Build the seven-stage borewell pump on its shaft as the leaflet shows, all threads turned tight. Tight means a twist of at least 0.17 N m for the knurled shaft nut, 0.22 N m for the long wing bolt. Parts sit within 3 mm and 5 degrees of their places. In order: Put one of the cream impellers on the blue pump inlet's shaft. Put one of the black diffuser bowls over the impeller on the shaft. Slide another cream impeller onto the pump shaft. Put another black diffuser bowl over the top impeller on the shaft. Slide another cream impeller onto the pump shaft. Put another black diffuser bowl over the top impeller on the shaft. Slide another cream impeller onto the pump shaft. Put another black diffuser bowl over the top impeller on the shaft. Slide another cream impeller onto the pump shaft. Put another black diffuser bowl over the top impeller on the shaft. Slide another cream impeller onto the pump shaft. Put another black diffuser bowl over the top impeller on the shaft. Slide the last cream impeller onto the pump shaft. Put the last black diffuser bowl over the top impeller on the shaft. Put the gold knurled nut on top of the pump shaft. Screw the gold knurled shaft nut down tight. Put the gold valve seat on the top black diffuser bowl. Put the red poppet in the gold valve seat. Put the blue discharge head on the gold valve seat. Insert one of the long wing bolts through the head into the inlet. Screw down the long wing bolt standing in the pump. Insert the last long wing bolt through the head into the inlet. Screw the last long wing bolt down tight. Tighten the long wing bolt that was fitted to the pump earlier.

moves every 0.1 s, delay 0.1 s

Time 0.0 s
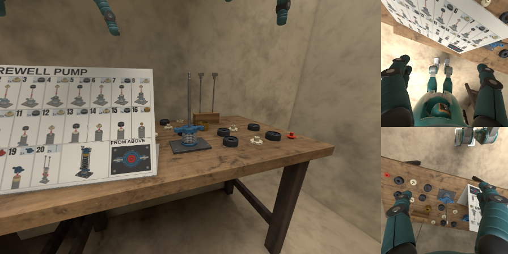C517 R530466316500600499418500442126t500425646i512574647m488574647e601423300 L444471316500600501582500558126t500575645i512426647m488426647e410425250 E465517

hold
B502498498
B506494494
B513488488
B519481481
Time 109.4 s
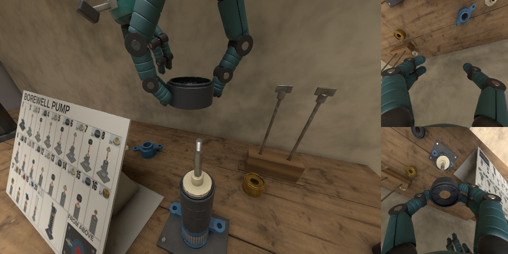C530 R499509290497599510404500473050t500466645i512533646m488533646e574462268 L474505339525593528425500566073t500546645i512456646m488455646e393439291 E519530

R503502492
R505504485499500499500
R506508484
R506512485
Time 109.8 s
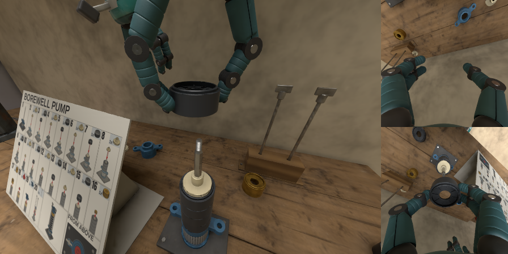C530 R501511285498600510404501473050t500466645i512533646m488533646e576463268 L474505339525593528425500566073t500546645i512456646m488455646e393439291 E519530

R504516491499500499500
R501518497
R499520500
R500522500
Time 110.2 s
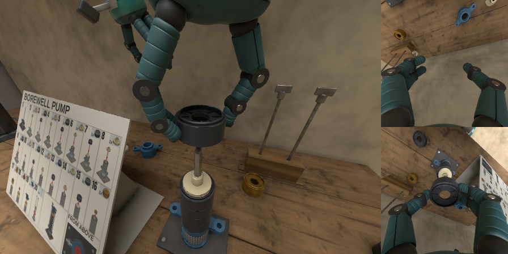C530 R502519282499600509404501473050t500466645i512533646m488533646e577468267 L474505339525593528425500566073t500546645i512456646m488455646e393439291 E519530

R500530500
R500538500
R500537500
R500530500
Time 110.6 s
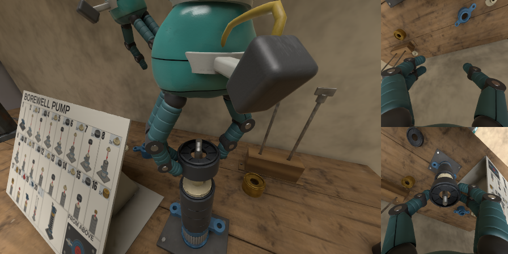C530 R502533282499600509404501473050t500466645i512533646m488533646e577476267 L474505339525593528425500566073t500546645i512456646m488455646e393439291 E519530

R500521500 L500500500
R500513500
R500509500
R500508500
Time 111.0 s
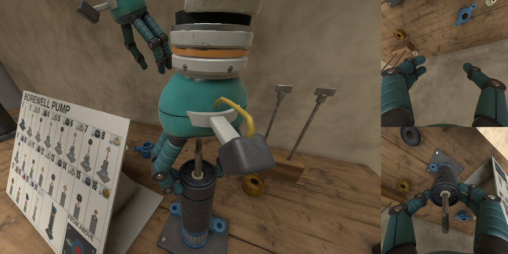C530 R502541282499600509404501473050t500466645i512533646m488533646e577481266 L474505339525593528425500566073t500546645i512456646m488455646e393439291 E519530

R500505500
hold
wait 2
R500503500t500512498i500490499m500490499
R500502500500500499500t500504500i500497500m500497500
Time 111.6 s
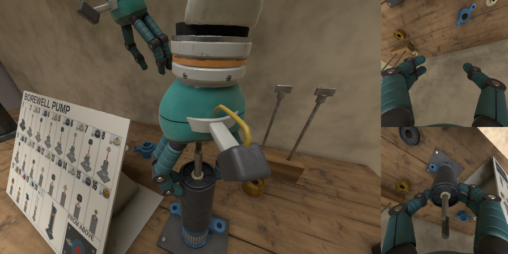C530 R502541282499600509404501472050t500466645i512533646m488533646e577481266 L474505339525593528425500566073t500546645i512456646m488455646e393439292 E519530

R500501500t500499500i500501500m500501500
R500500500t500498500i500502500m500502500
Rt500497500i500503500m500503500
Rt500496500i500504500m500504500
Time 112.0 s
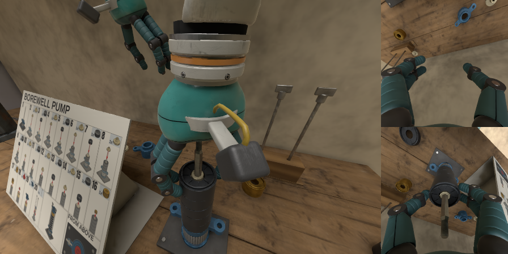C530 R502541282499600509404502472055t500463646i512535646m488535646e577481266 L474505339525593528425500566073t500546645i512456646m488455646e393439291 E519530

Rt500491500i500509500m500510500
R500498500
R501491498t500495500i500506500m500506500
R501483496
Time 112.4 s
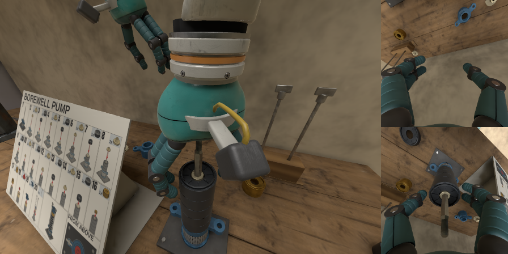C530 R502540282500600509404502472070t500455646i512542646m488543646e577480266 L474505339525593528425500566073t500546645i512456646m488455646e393439291 E519530

R501480496
R501479496
R502474495
R503468496500502500500
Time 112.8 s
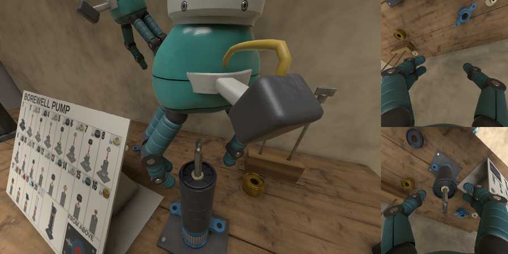C530 R503529280500600509404502472072t500455646i512544646m488544646e578474267 L474505339525593528425500566073t500546645i512456646m488455646e393439291 E519530

R505462505501512498500
R508461517503523496500
R510472532505529496500
R514487543505531496500
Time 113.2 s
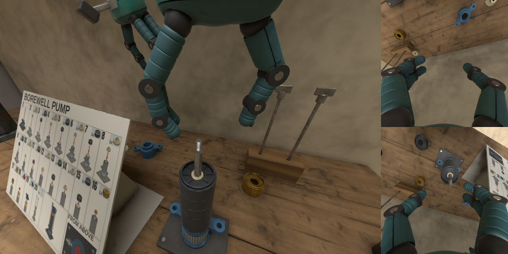C530 R506514288507599513400507502072t500455646i512544646m488544646e576464268 L474505339525593528425500566073t500546645i512456646m488455646e393439291 E519530

R523499543504531495500e496482500
R534505535505531494500e505481497
R544508519506532495500e517490493
R550512504505532495500
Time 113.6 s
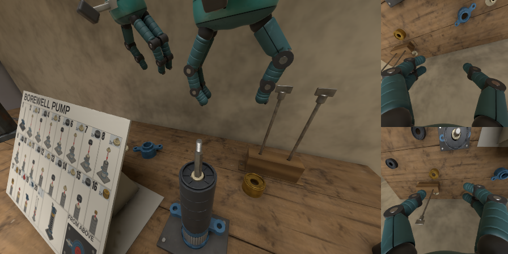C530 R521515302522597514414512549072t500455646i512544646m488544646e578458267 L474505339525593528425501566073t500546645i512456646m488455646e393439291 E519530

R552511495505531495500e528496487
R551512490506531495500e528490485
R550511486506531495500e528494484
R550511484505531495500e528502483
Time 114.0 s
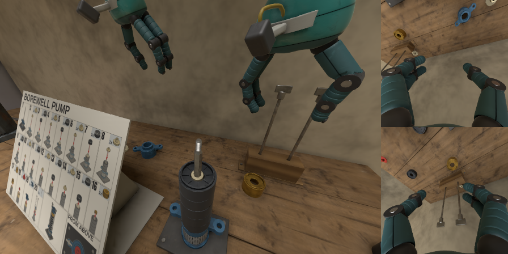C530 R544520298534594509448511584072t500455646i512544646m488544646e591456260 L474505339525593528425501566073t500546645i512456646m488455646e393439291 E519530

R550511483504532495500e527502482
R550511482504532495500e524493481
R549512481505531495500e523493480
R549510481505531495500e524499478
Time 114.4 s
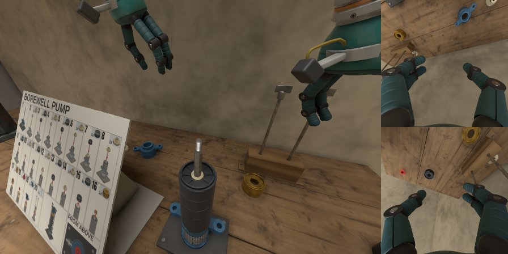C530 R566525290542591497494506600072t500455646i512544646m488544646e602455251 L474505339525593528425501566073t500546645i512456646m488455646e393439291 E519530

R550511480505532495500e524504477
R550511481505532495500
R549511480505531495500
R549511480505531495500
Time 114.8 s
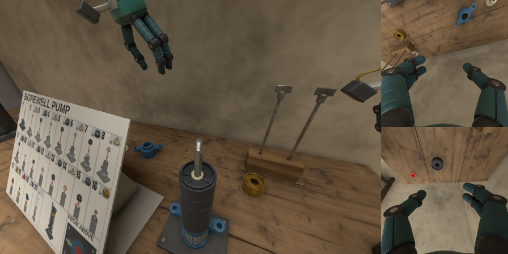C530 R588530281544588483541497591072t500455646i512544646m488544646e613457240 L474505339525593528425500566073t500546645i512456646m488455646e393439291 E519530

R550511480505532495500
R550511480505531495500e516502474
R549510480505531495500e514500475
R548510481504529495500
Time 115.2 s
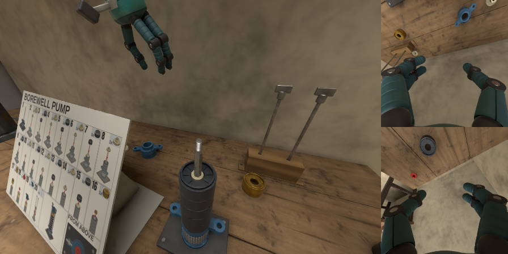C530 R608534273540587471575488565072t500455646i512544646m488544646e620458231 L474505339525593528425500566073t500546645i512456646m488455646e393439291 E519530

R540509484503522496500
R530506488503514497500
R516503493502507499500
hold
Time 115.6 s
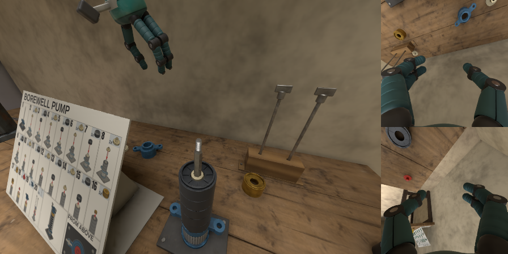C530 R624537267534587464590481539072t500455646i512544646m488544646e624459221 L474505339525593528425500566073t500546645i512456646m488455646e393439291 E519530

R500500500
hold
hold
B499502502
B499507505
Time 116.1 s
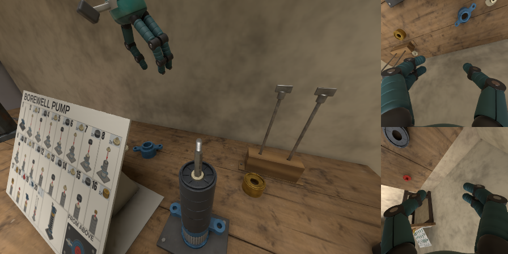C530 R624538267534587464590481539072t500455646i512544646m488544646e624459221 L474505339525593528425500566073t500546645i512456646m488455646e392439291 E519530

B499512509
B498516513
B497519517
B497523520
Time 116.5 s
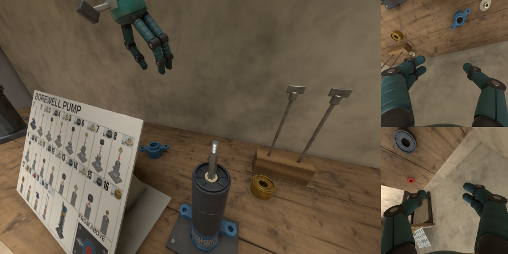C530 R624538267534587464590481539072t500455646i512544646m488544646e623459222 L474505339525593528425500566073t500546645i512456646m488455646e391439291 E519530

B496527523
B496530525
B496532527
B495534529
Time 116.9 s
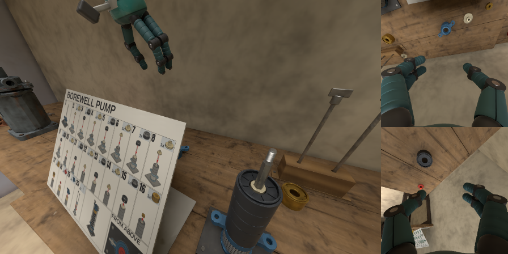C530 R624537267534587464590481539072t500455646i512544646m488544646e622459223 L474505339525593528425500566073t500546645i512456646m488455646e390439291 E519530

B494535531
B494536531
B495537531
B495536531
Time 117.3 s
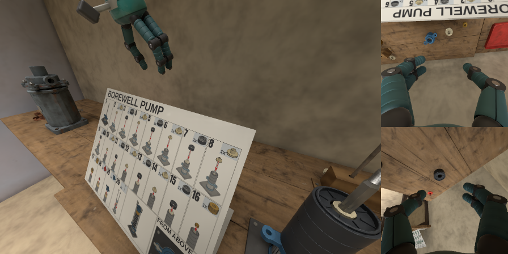C530 R624537267534587464590481539072t500455646i512544646m488544646e622459223 L474505339525593528425500566073t500546645i512456646m488455646e389439291 E519530

B495535530
B495534529
B495532527
B496529525
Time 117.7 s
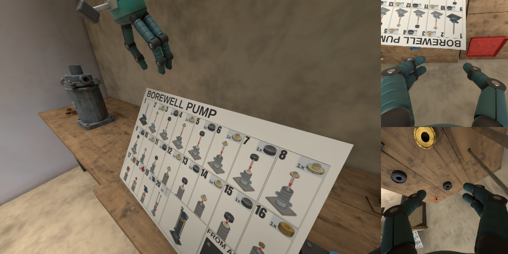C530 R624537267534587464590481539072t500455646i512544646m488544646e623459223 L474505339525593528425501566073t500546645i512456646m488455646e390439291 E519530

B496526523
B497523520
B498519516
B498515512
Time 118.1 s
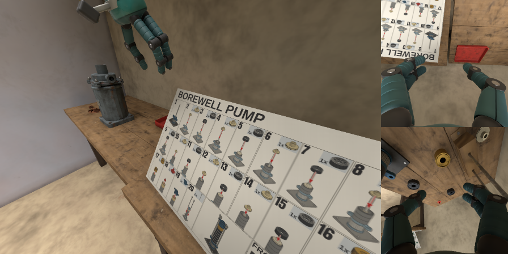C530 R624537267534587464590481539072t500455646i512544646m488544646e624459222 L474505339525593528425501566073t500546645i512456646m488455646e392439291 E519530

B498511509
B499506506
hold
hold
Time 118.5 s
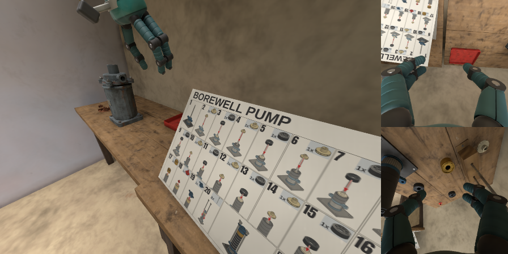C530 R624537267534587464590481539072t500455646i512544646m488544646e625459221 L474505339526593528425501566073t500546645i512456646m488455646e393439291 E519530

hold
hold
hold
R500502500 L500503500e500505502
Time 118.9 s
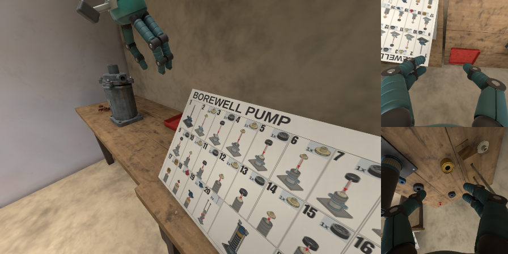C530 R624537267534587464590481539072t500455646i512544646m488544646e625459221 L474505339525593528425500566073t500546645i512456646m488455646e393439291 E519530

R500512499499500500500e505521499 L501513500499500500500e497524508
R500523498498500501500e510541499 L501524501498500501500e495543514
R500528498498500501500e512548498 L499529501498500501500e494552515
R501524500e510545497 L499524501e493550511
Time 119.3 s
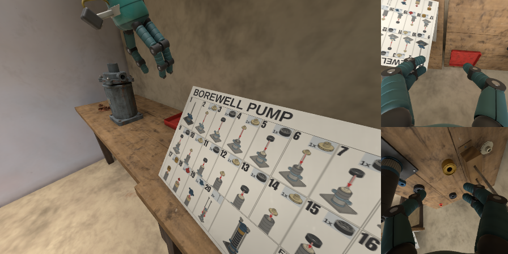C530 R623540266533587462590483539072t500455646i512544646m488544646e627464221 L475508339525593526425501566073t500546645i512456646m488455646e392445295 E519530

R501517500501500499500e508537497 L499516500e494540507
R501514500e507534497 L500513499502500499500e496536506
R501511501501500499500e506534497 L500510499e496537506
R501504502501500499500e504529497 L500503500502500499500e498533505
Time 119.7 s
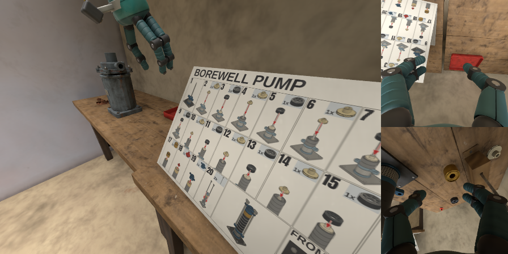C530 R624536268533587462590483540072t500455646i512544646m488544646e632472221 L475504340525593527425501566073t500546645i512456646m488455646e389455301 E519530

R501498502501500499500e502517497 L500497500e500519503
R500497500e500506499 L500497500
hold
hold
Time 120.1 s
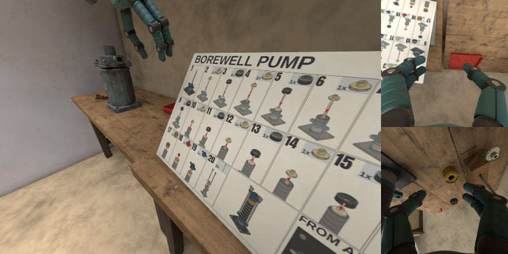C530 R625531269534587464590481539072t500455646i512544646m488544646e632472220 L475499341526592528425500566073t500546645i512456646m488455646e389455302 E519530

hold
R509504513500501500500t500507500i500492500m500492500e498497510
R520506527500502500500t500512500i500488500m500488500e495494521
R527507536500502500500t500512500i500488500m500488500e492492528
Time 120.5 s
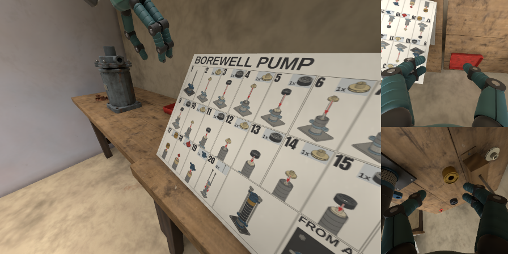C530 R627532273534587463590481538065t500458646i512540646m488541646e631471225 L475499341525592528425501566073t500546645i512456646m488455646e389455303 E519530

R531508538500502500500t500512500i500488500m500488500e490495530
R537509533500502500500t500502499i500498500m500498500e489502528
R542509526501502500500t500508498i500494499m500494499e489506523
R546509513501502500500t500501500i500499500m500499500e492505515
